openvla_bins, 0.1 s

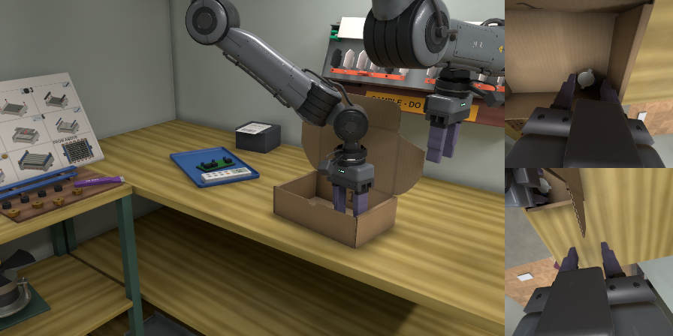R 388 -30 980, -5 94 35, 72 -21 66, 45. L 214 104 1051, 5 95 30, 56 23 -80, 49. Base. Camera 512, 0 -94 -35

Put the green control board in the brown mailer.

128 128 128 128 128 128 123 125 114 127 131 127 132 133 128 128 128
